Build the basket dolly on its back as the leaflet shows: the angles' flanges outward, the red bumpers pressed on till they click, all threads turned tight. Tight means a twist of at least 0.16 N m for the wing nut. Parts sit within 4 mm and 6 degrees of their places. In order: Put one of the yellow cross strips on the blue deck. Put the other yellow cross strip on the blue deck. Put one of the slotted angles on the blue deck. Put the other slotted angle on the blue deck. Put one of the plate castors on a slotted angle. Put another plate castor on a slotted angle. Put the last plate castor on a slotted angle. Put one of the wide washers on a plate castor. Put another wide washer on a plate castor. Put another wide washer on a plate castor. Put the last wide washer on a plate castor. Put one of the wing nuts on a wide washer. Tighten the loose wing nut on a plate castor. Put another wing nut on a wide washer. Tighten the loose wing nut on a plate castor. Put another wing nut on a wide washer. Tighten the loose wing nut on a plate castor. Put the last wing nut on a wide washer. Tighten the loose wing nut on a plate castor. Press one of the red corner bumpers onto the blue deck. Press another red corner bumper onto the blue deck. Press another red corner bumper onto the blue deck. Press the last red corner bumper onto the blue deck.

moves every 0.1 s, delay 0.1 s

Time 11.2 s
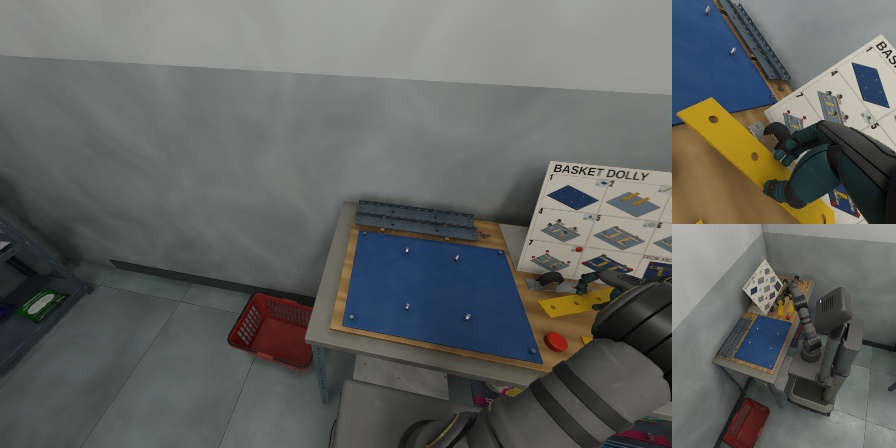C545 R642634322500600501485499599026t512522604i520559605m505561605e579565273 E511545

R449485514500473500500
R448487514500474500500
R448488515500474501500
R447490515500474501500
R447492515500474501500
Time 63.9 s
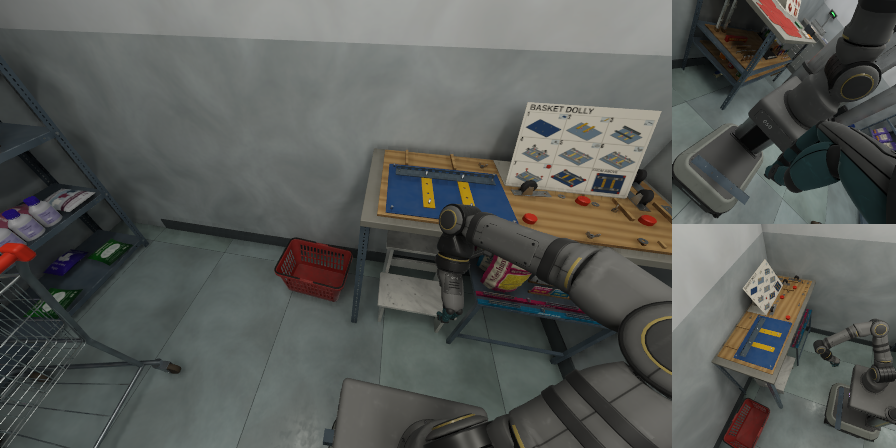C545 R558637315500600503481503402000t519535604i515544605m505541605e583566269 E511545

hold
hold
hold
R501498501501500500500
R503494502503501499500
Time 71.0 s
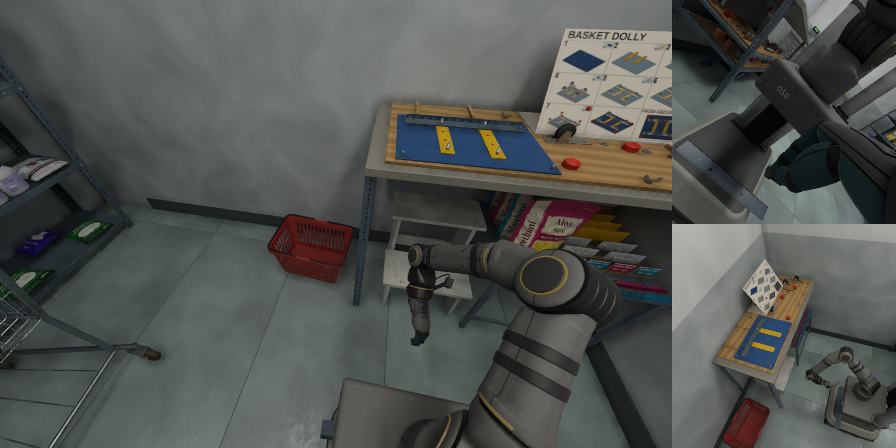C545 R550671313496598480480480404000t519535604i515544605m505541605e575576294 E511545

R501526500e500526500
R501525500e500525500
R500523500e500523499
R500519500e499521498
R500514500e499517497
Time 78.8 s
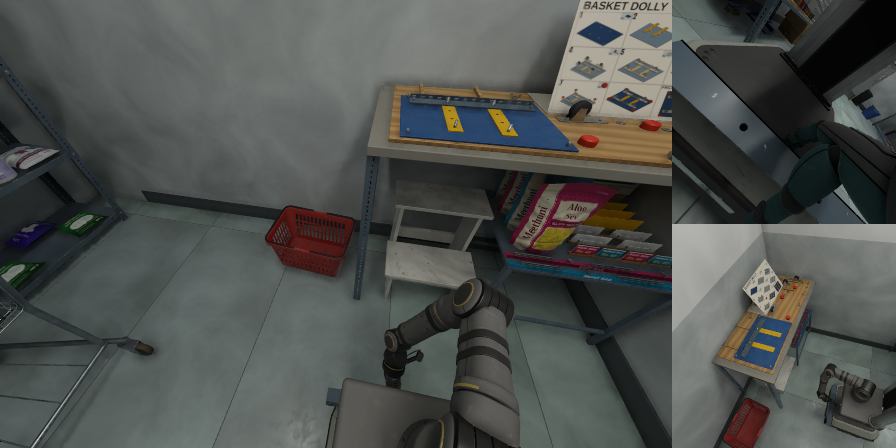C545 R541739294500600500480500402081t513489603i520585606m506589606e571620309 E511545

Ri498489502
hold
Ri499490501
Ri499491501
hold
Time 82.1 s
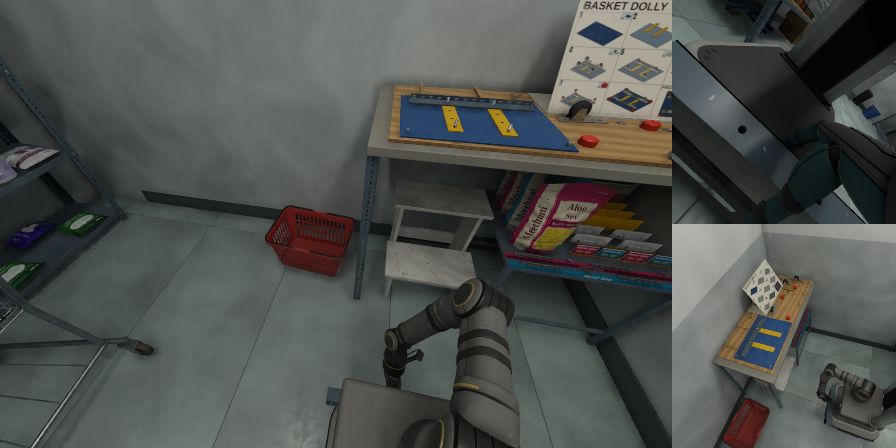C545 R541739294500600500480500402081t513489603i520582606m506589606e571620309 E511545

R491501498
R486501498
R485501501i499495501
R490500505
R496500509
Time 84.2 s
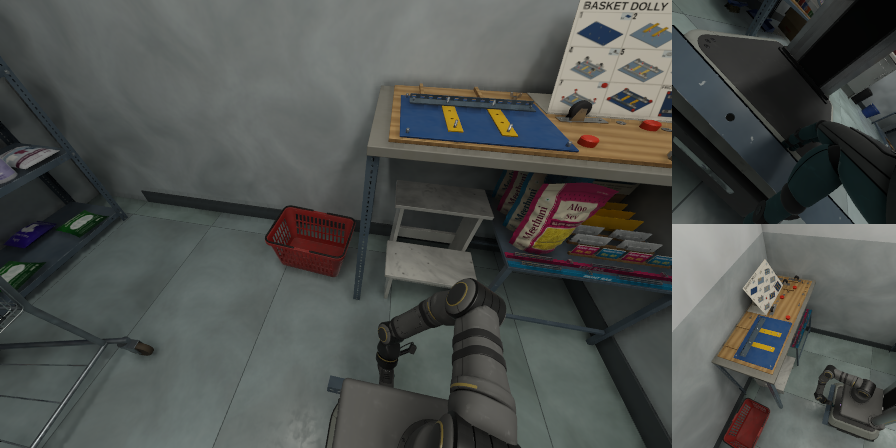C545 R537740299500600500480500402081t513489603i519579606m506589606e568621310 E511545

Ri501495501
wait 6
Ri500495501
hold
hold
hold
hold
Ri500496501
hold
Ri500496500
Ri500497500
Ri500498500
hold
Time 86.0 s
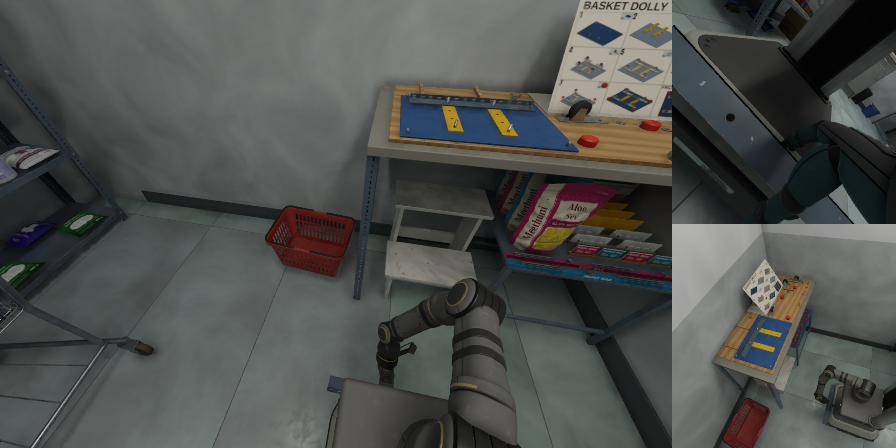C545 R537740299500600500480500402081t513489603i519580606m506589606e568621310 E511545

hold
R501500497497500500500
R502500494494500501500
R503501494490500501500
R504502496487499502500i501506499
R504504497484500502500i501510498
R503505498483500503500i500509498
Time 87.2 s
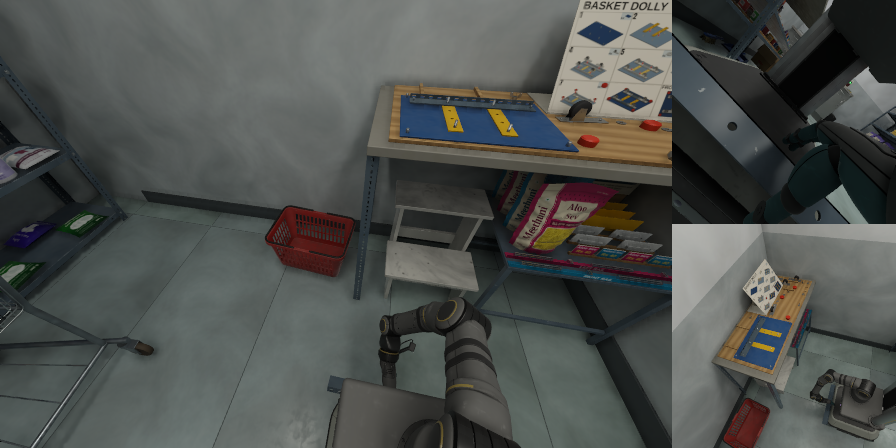C545 R539742296495595468481468407081t513489603i520589604m506589606e566637307 E511545

hold
hold
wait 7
R500499500498500500500t499510501i500493501m500496500
R500499500497501500500m500495500
R500499500497501500500i500494501
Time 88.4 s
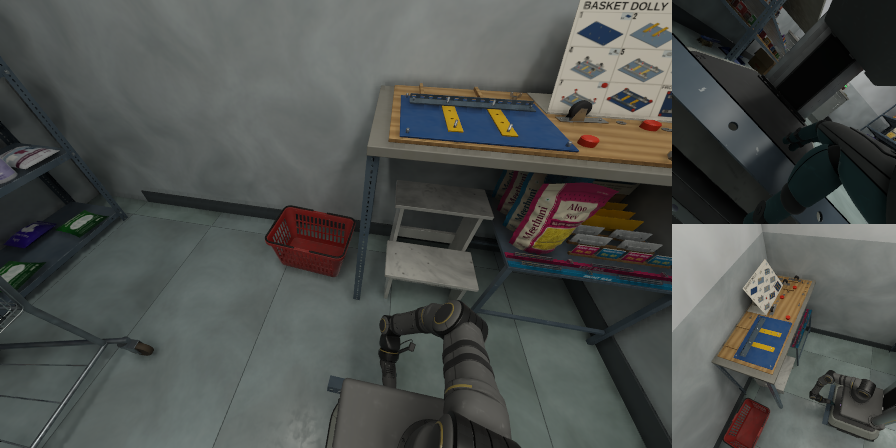C545 R539742296495594465481465408081t513492604i520587605m506589606e565638307 E511545

R500500499497501500500t500507500i500495500m500496500
Rt500507500m500496500
R500500500t500507501i500496500m500496500
Rt500507500i500496500m500495500
Rt500506500i500496500m500495500
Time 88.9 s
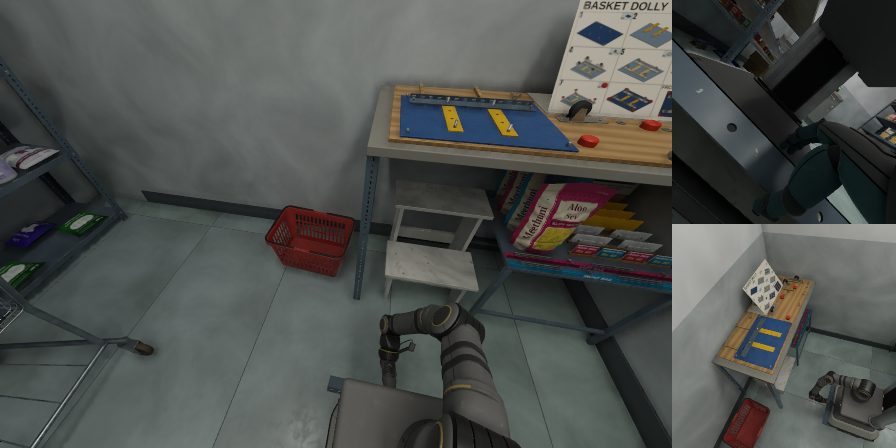C545 R539742295494592462480461410063t513505604i520578605m506581605e564640307 E511545

Ri500496500m500495500
Rt500504500i500496500m500495500
Rt500504500i500496500m500495500
Rt500499500i500496500m500495500
Ri500496500m500495500
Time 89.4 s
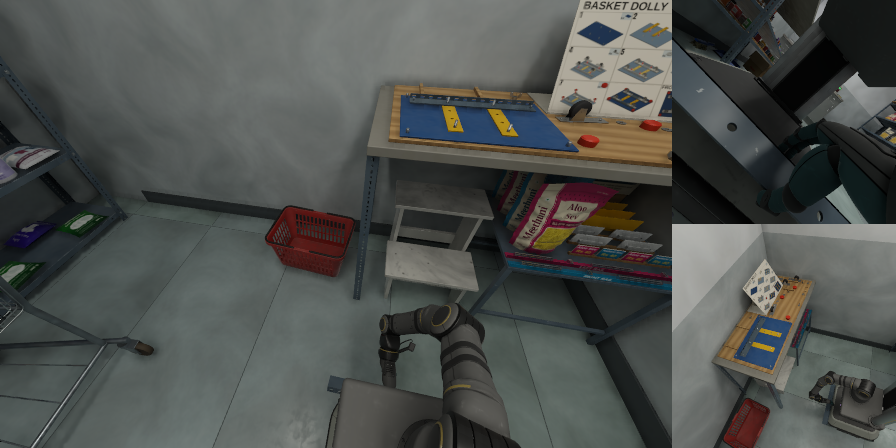C545 R539742296494592462480461410050t513510604i520572606m505574605e564640307 E511545

Ri500495500m500495500
Ri500495500m500495500
Ri500495500m500495500
Ri500495500m500495500
Ri500500499m500495500
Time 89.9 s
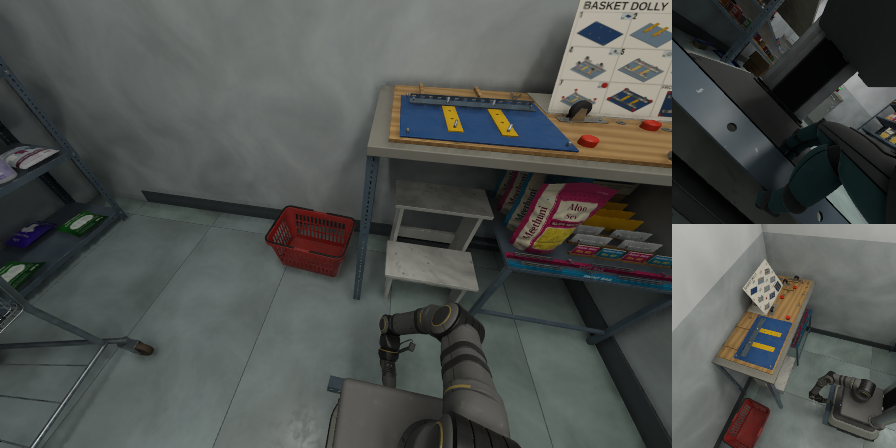C545 R539742295494592462480461410044t513509604i520565606m505566606e564640307 E511545

Rt500508500i500496499m500496499
Rt502524496i499489498m500490497
Rt503537489i498481496m499483493
Rt504539487i498479495m499481493
Rt503537486i498477494m499478492
Rt503527489i499483495m500484495
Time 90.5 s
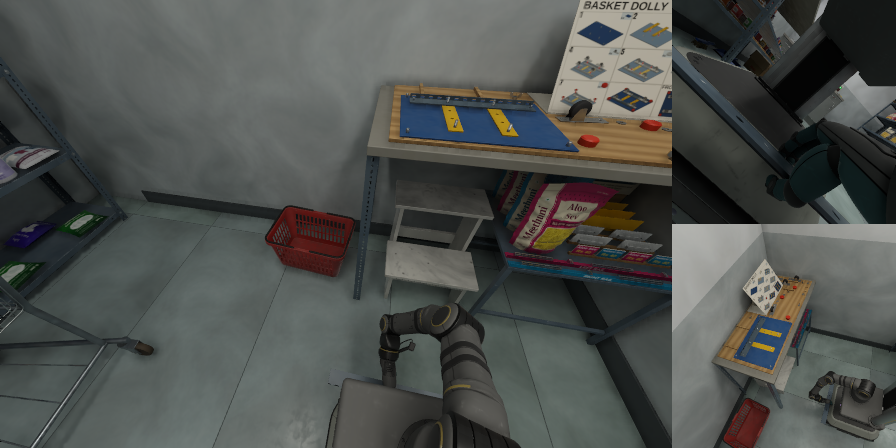C545 R539742296494592462480462410010t513528601i519550603m505551601e564640307 E511545

Rt503524489
Rt503525488i499490496m499491497
Rt503526487i498488495m498490496
R499498496t503527486i497488495m499489495
R500495497m500490495
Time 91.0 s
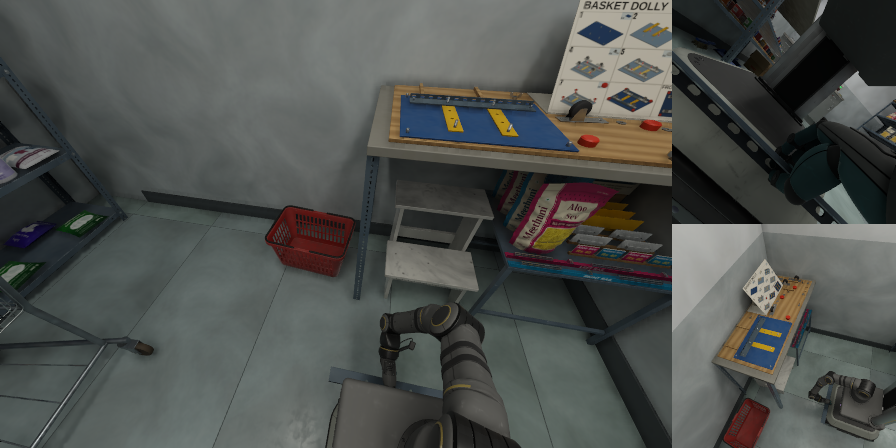C545 R539742297495593462480462410000t514532601i521544602m503544602e564640307 E511545

R500490500499500500500
R500487502t503526487i499486493m503490494
R501486506t503522489i500482491m503487492
R502485509
R503482512
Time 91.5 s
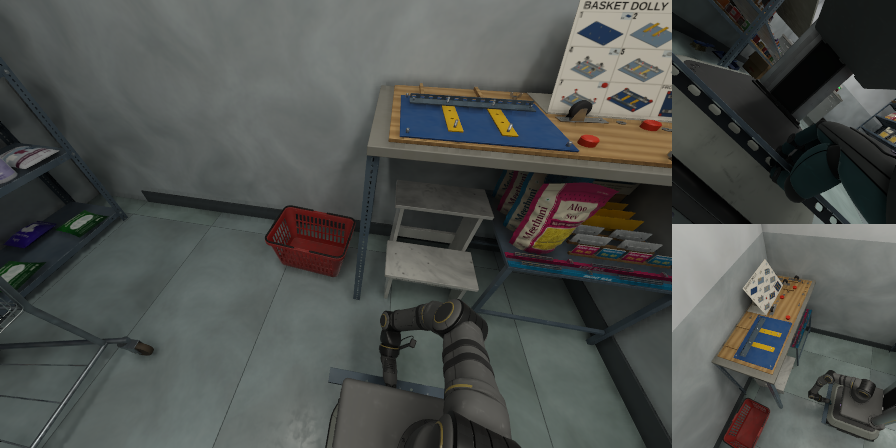C545 R540738298495592462480461410000t514536600i521547604m505546604e565638307 E511545

R503481514
R503483514t502519490
R502488509
hold
R500497501
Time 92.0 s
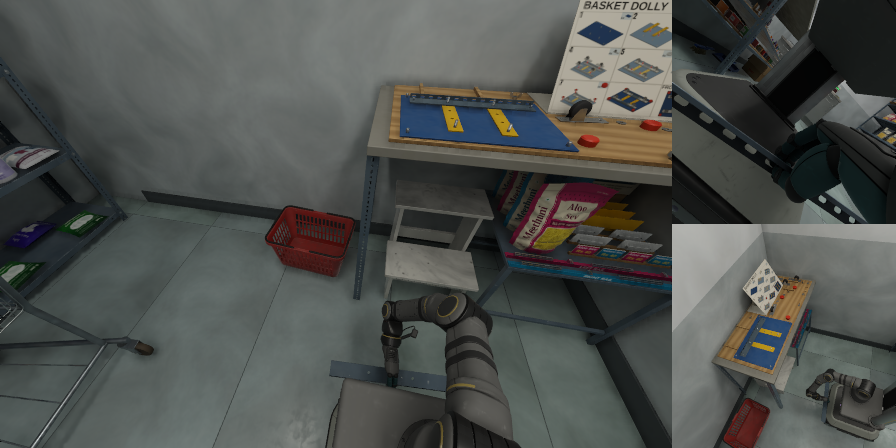C545 R541732303495592462480461410000t513536600i521547604m507546604e566633309 E511545

hold
R500498501501500500500
hold
Rt503518492m497486491
R501497501
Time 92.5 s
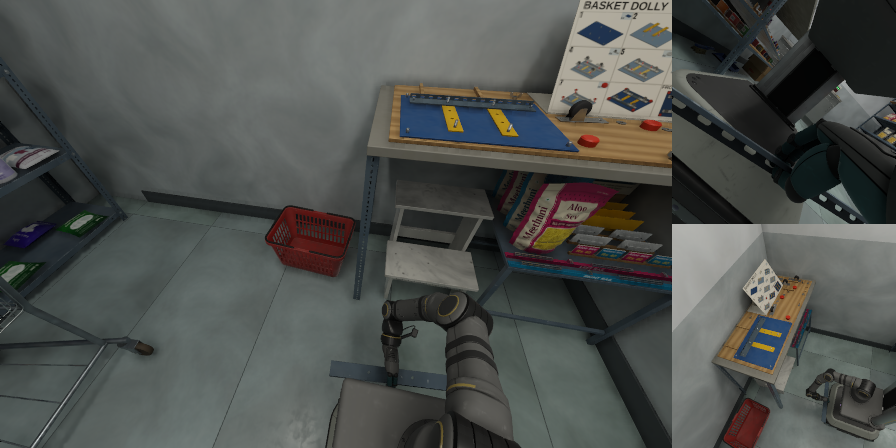C545 R541732303495592462480462410000t513537600i521547604m507546604e566633309 E511545

R503492508502501499500
R506484515503502498500
R509476521504502497500
R510470521505502497500
R511465520505502497500
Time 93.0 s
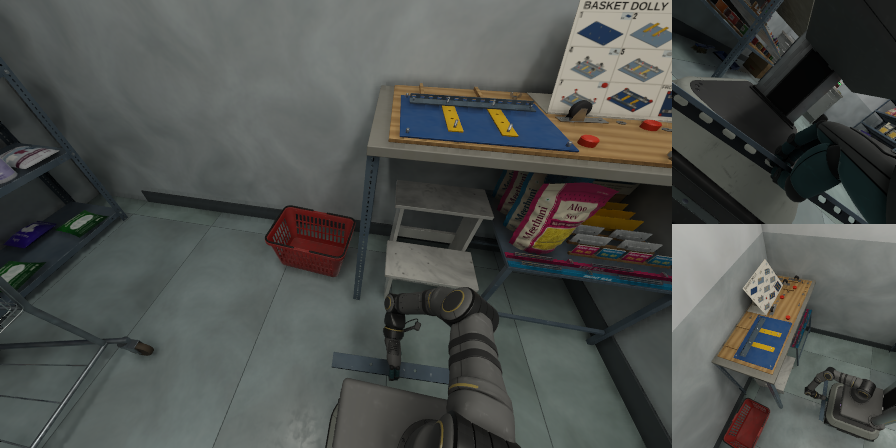C545 R543727308496594466477466409000t513536600i521547604m507546604e567628309 E511545

R511462518505502498500i495481490m497486490
R510461515504502498500
R509460513504502498500
R509459510504502498500
R509458509504502498500
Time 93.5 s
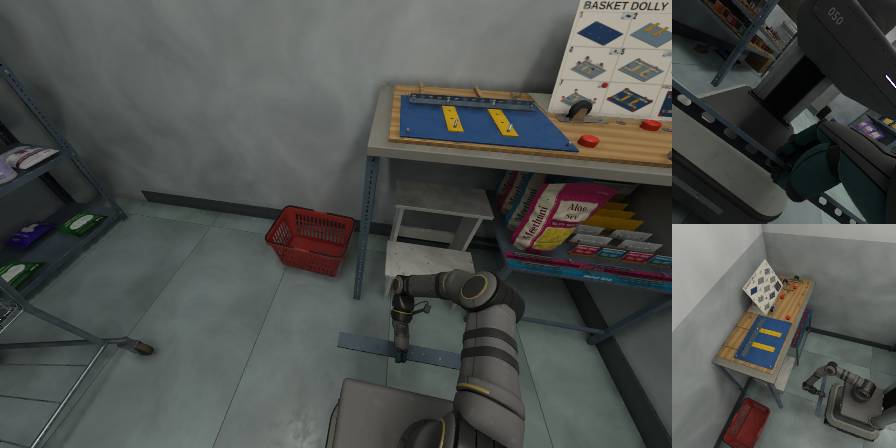C545 R548710316499596473473473407000t513536600i520547604m505546604e572613309 E511545

R508458507503502498500
R507458507503501498500
R506458505503501498500
R506458505503501498500t503517492i496480489m499485489
R506458503503502498500
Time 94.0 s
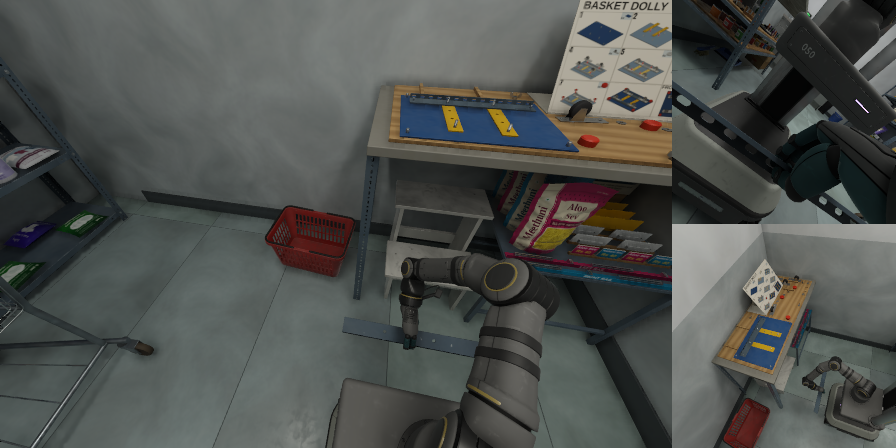C545 R551692319501598478470480407000t513536600i520547604m505546604e575597305 E511545

R506458503
R505457502502501499500
R505457502502501499500
R504457502503501499500
R505458502502501498500t503516493
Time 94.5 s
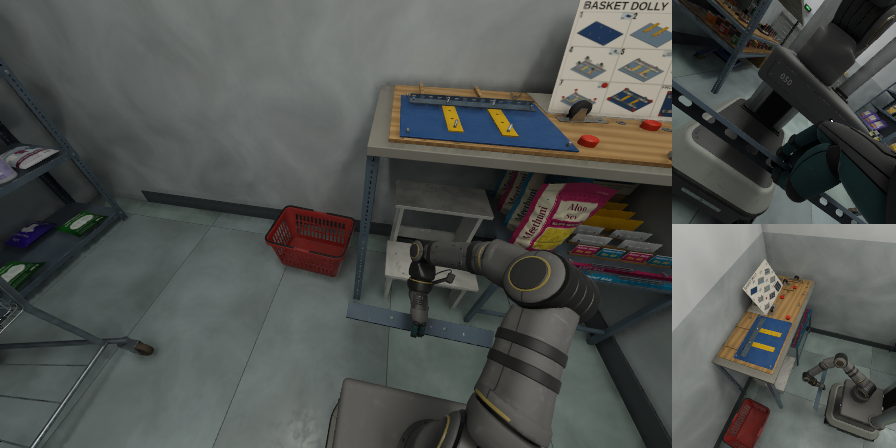C545 R553674320503598482468484407000t512536600i519547604m504546604e575583298 E511545

R504457502502501498500
R504457501502501499500
R503457500502501499500
R503458500502501499500
R503458500502501499500
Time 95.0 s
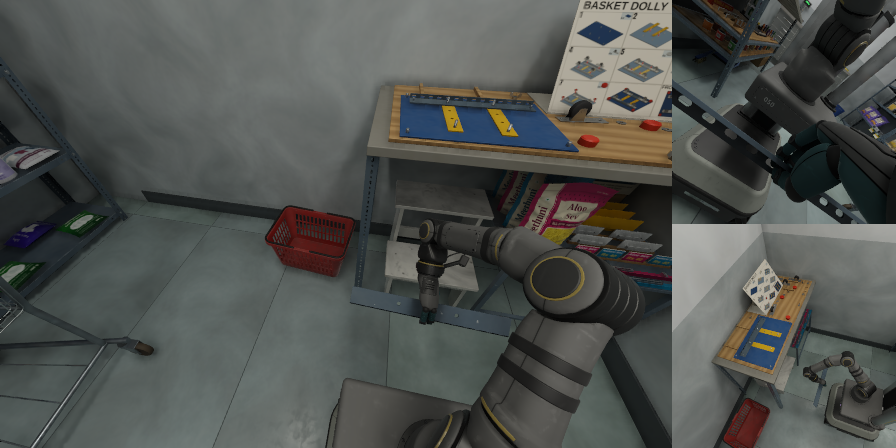C545 R555655321505599486466488407000t512536600i519547604m504546604e573571289 E511545

R503457500502501499500
R503457500502501499500t502516494i496479488
R502458500502501499500
R502462500
R501468500501501499500
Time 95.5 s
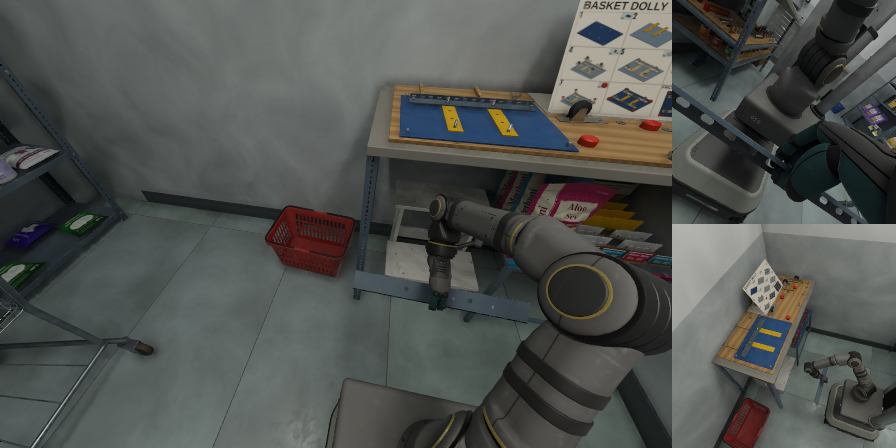C545 R556636321507599489464492407000t512536601i520547604m504546604e568563281 E511545

R501480499
hold
hold
R500498500
hold
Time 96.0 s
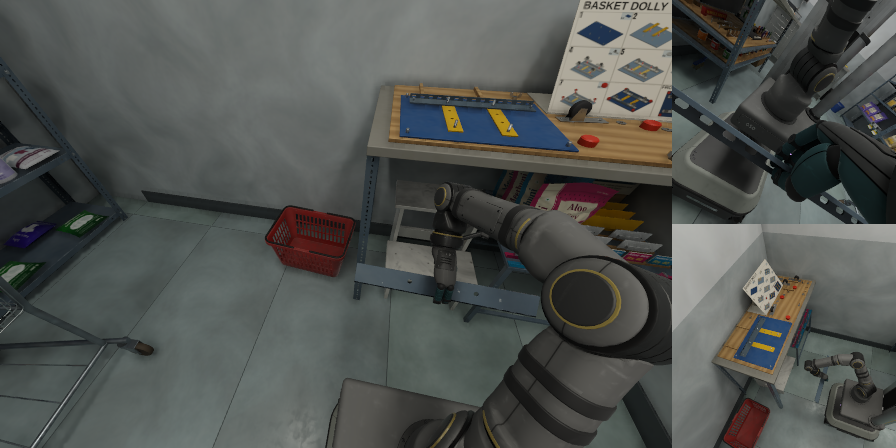C545 R557630321508599489464493407000t512536601i520547604m504546604e566560278 E511545

hold
hold
R500497500t503515494m500484489
R500494500e501497500
R500489500e501492500
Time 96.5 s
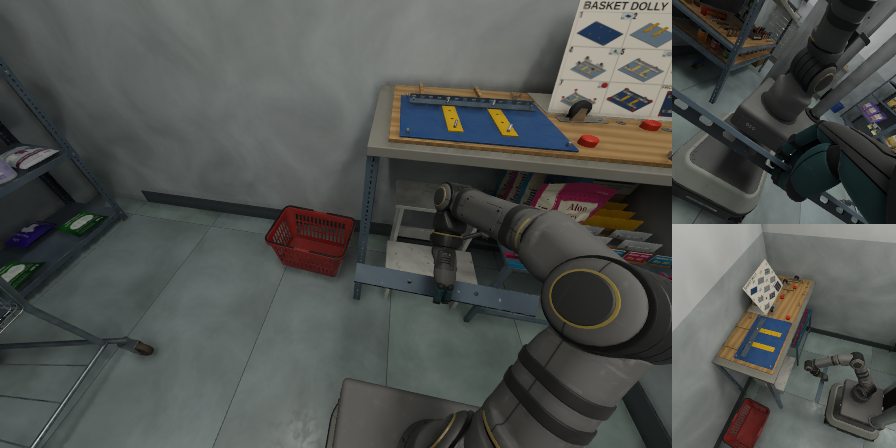C545 R556630321508599489464493407000t512536601i520547604m504546604e566560278 E511545

R501484500i495478487e501486500
R501479500e500480500
R500475500e499476500
R500471500e499474499
R500468500e498473498
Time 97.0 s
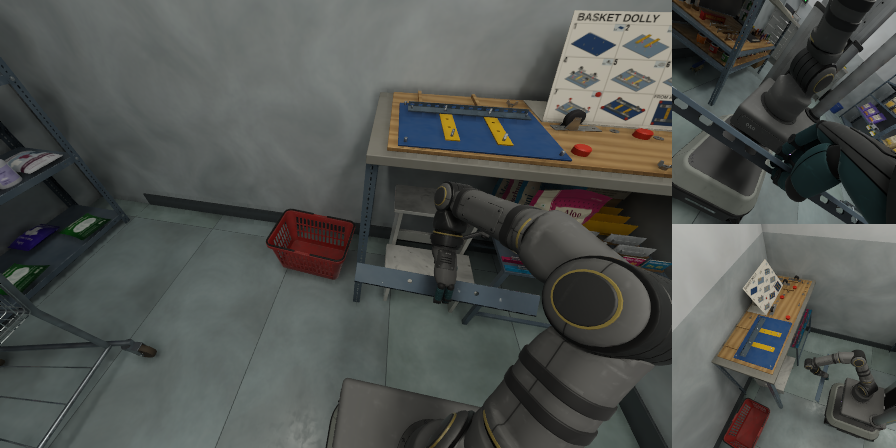C545 R556630321508599489464493407000t512536601i520547604m504546604e566561278 E511545

R500468500e498474498
R500472500e499475499
R500475500e500476500
R500474500e500476500
R500474500e500476500
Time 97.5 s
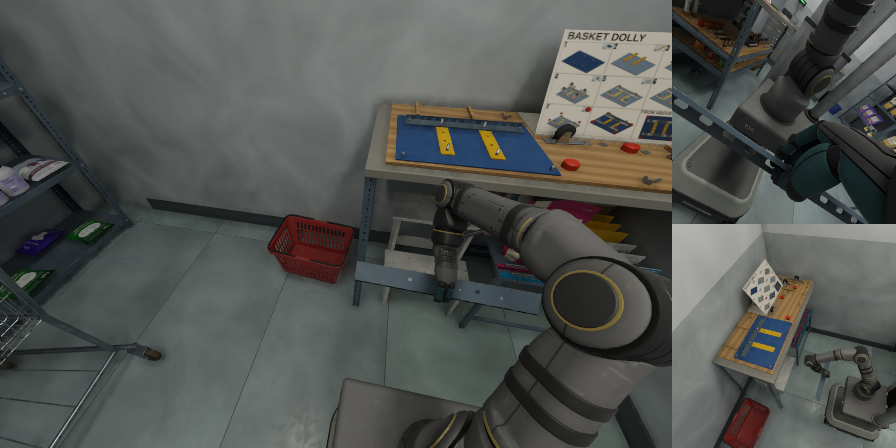C545 R556629321508599489464493407000t512536601i520547604m504546604e566561278 E511545

R500473500e499475500
R501475500e500475500
R501473500e500475500
R501474500i495477486m499484488e500475500
R500472500e499474499
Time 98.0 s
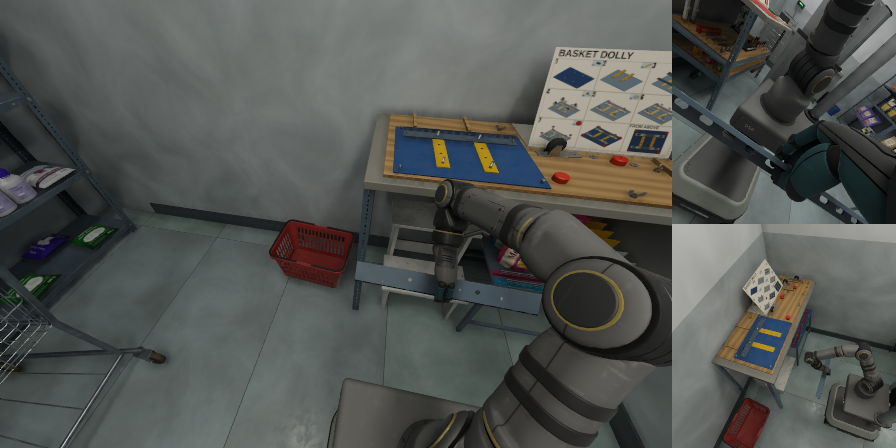C545 R557629321507599489464493407000t512536601i520547604m504546604e566561278 E511545

R500473500e499474500
R500472500e499474500
R500474500e500475500
R500473500e500475500
R500473500e500475500
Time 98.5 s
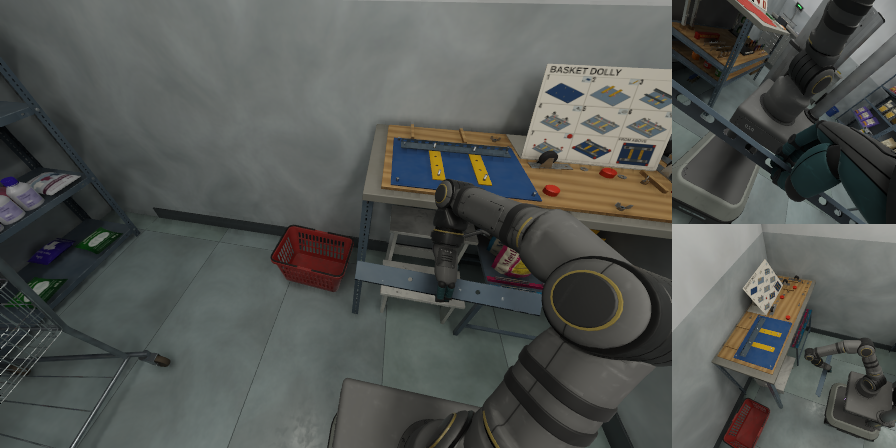C545 R556629321508599489464493407000t513536601i520547604m506546604e566561278 E511545

R501474500e500475500
R501474500e500475500
R500473500e499475500
R500473500e499475500
R500474500e499475500
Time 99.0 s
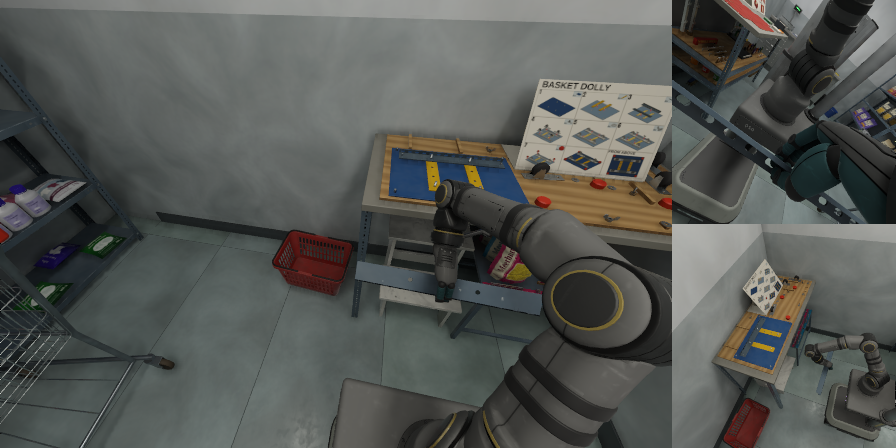C545 R556629321508599489464493407000t513536601i520547604m506546604e566561278 E511545

R501474500e500475500
R500473500e500475499
R500473500e500475499
R500475500e500475500
R501479500e501476501
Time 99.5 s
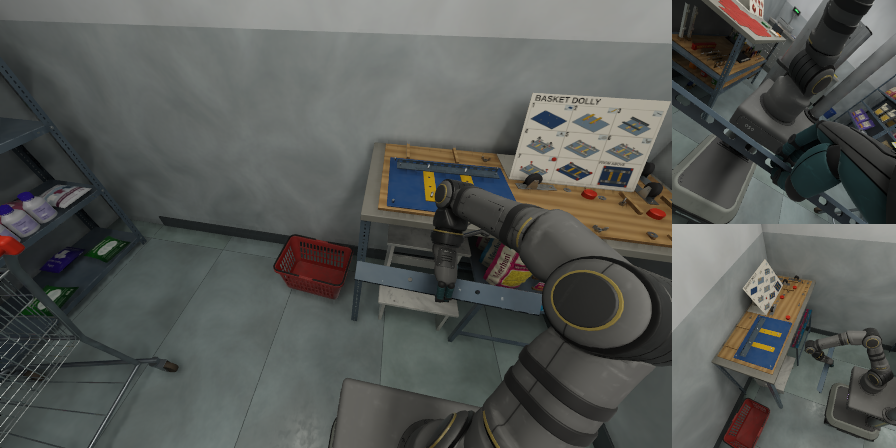C545 R556629321508599489464493407000t513536601i520547604m506546604e566561278 E511545

R501484500e501481501
R500490500e501489501
R500494500e500496500
Re499499499
hold
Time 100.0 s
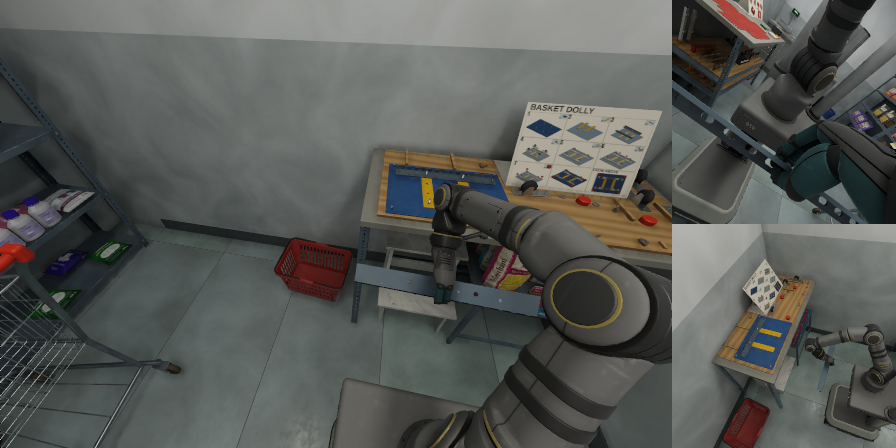C545 R556631321507599489464493407000t513536601i520547604m506546604e566560278 E511545

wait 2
B502500500
B508499500
B517497500
B527495500
B536494500
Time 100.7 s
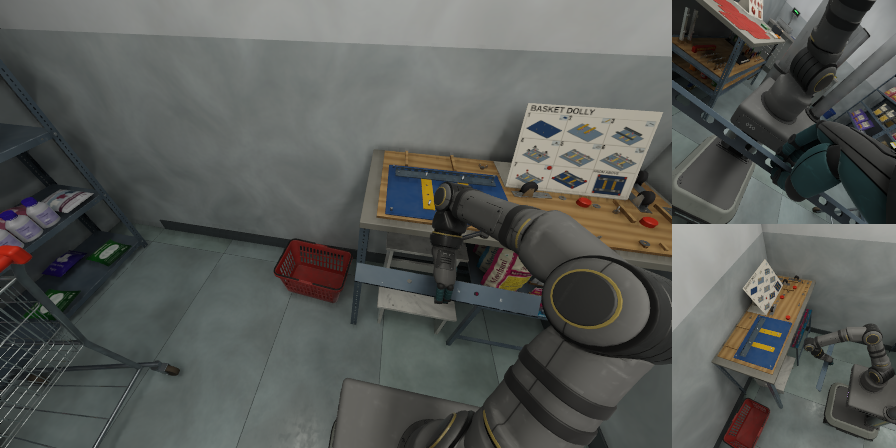C545 R557630321508599490464493407000t513536601i520547604m506546604e567560279 E511545

B544493500
B551491500
B557490500
B562489500
B566489500
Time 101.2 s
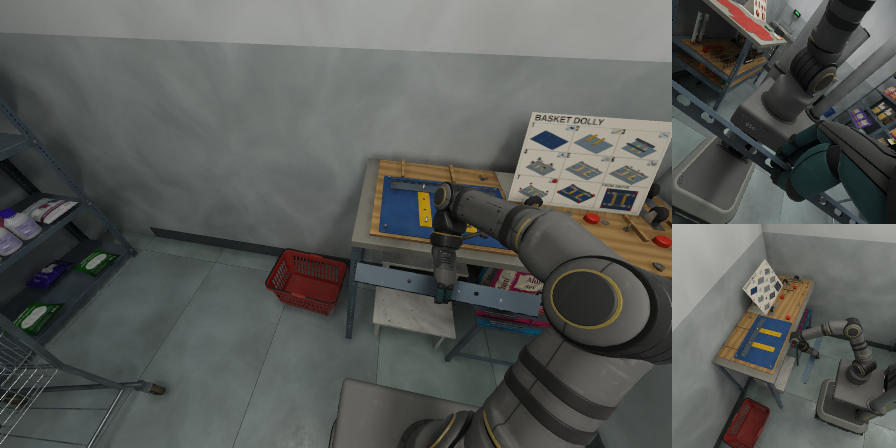C545 R557630321508599489464493407000t513536601i520547604m506546604e566560279 E511545

B568489500
B569489500
B569488500
B567488500
B563489500
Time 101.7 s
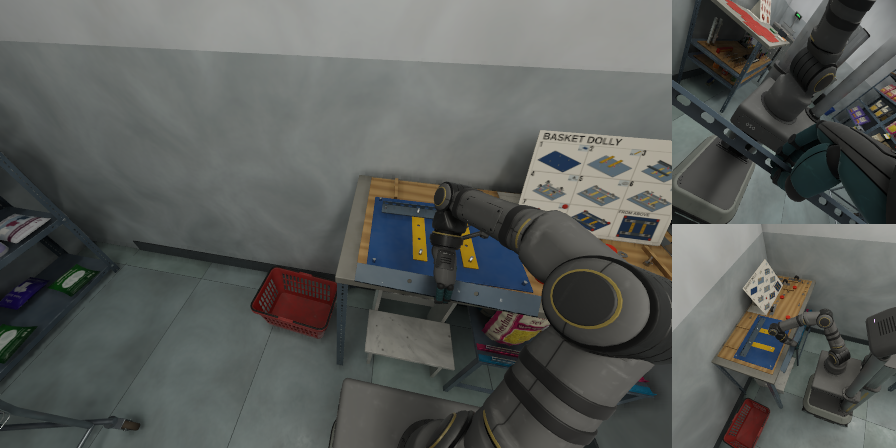C545 R557630321508599489464493407000t513536601i520547604m506546604e566560278 E511545

B559490501
B553491501
B546492500
B538494499
B530495500
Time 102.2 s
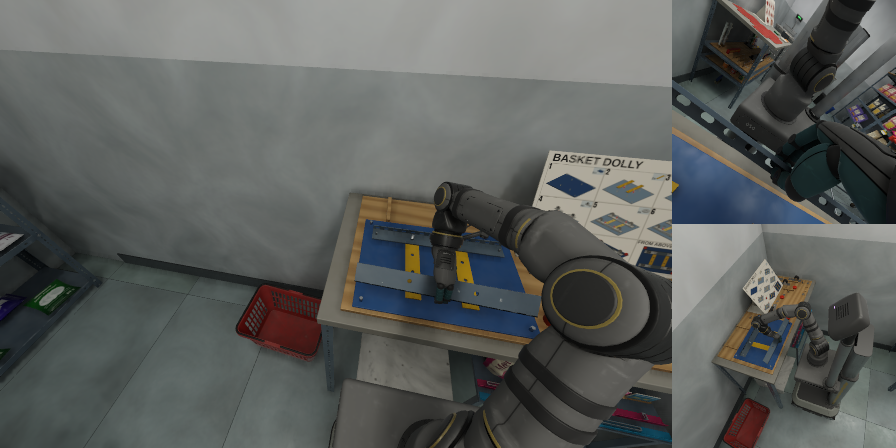C545 R556630321507599489464493407000t513536601i520547604m506546604e566560278 E511545

B521497500
B511498500
hold
hold
hold
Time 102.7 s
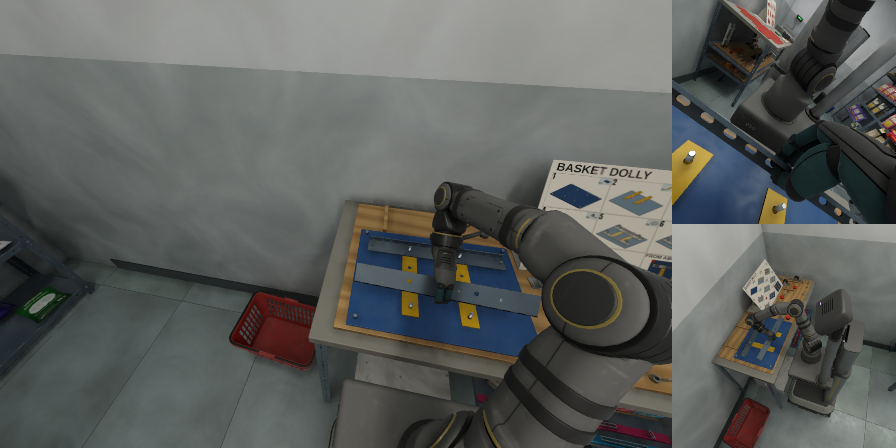C545 R556630321507599489464493407000t513536601i520547604m506546604e566560278 E511545

hold
hold
R501498501501506500500
R502498504501512500500
R505498508501518500500
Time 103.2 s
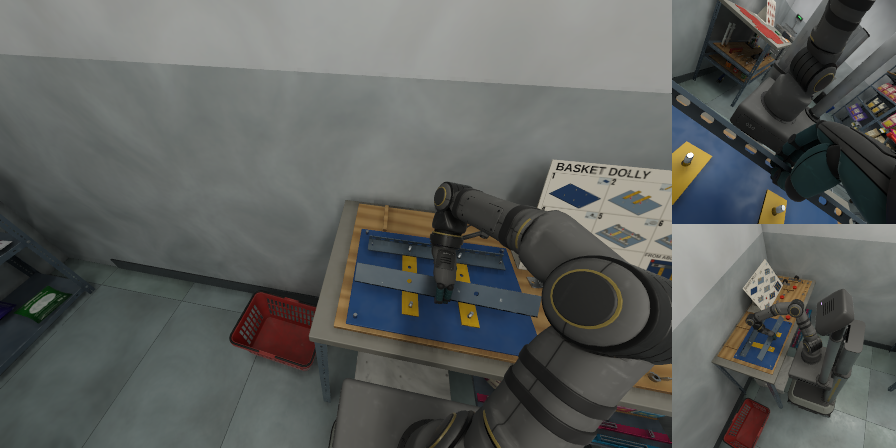C545 R557630321507599489462493408000t513536601i520547604m506546604e566560278 E511545

R507498512502521500500
R508498514502523499500
R508498516502524499500
R509498516502525499500t503516493m498483487
R509498516502525499500
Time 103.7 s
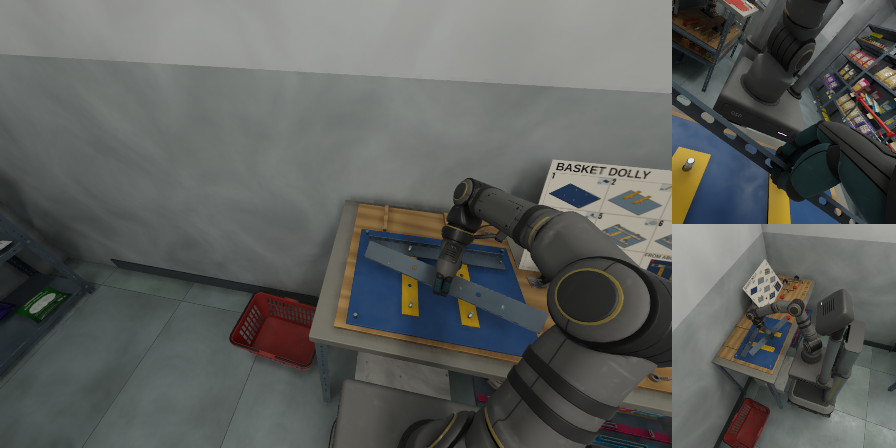C545 R559630326505599490435495424000t513536601i520547604m506546604e569562279 E511545

R508498515502525499500
R507498514502524499500
R506498513501524498500
R506497511501524498500
R505497510501524498500
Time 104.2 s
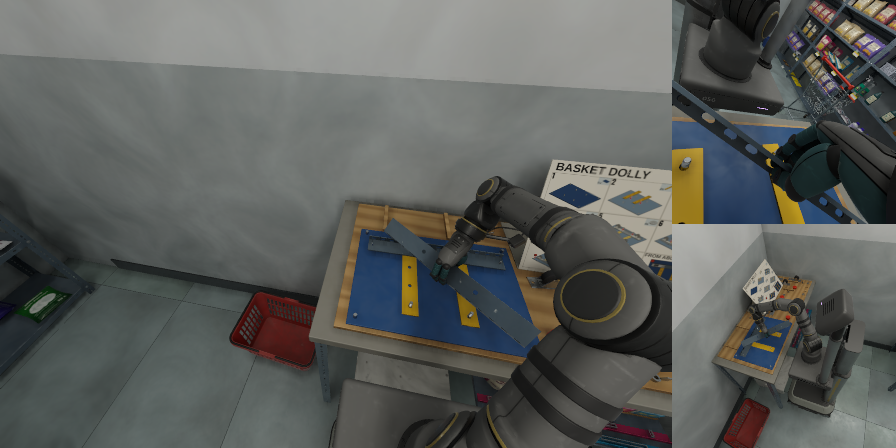C545 R562630333503599490411498455000t512536600i519547604m504546604e571562278 E511545

R504498508502524498500
R503498505502524498500
R502498503501525498500
R502497501501525498500
R501497501500524498500
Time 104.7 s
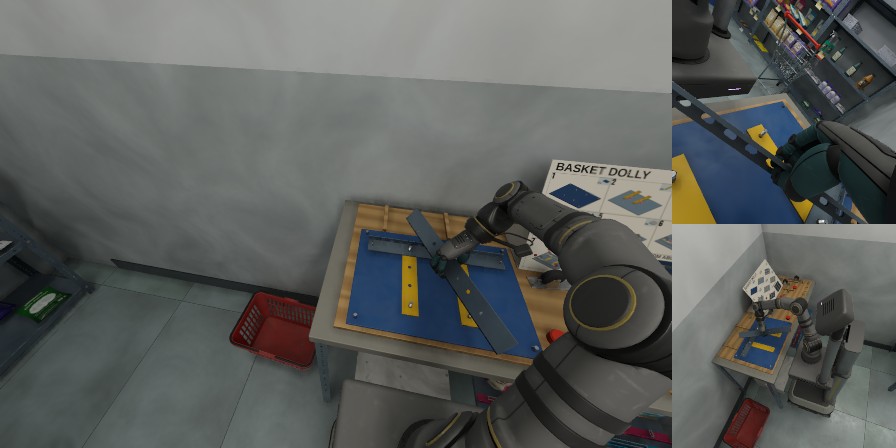C545 R564630336503600491400502491000t512536600i519547604m504546604e570560274 E511545

R501498500500524498500
R500498500500524498500
R500498500500524498500
R500497500500524498500
R501498500500524498500
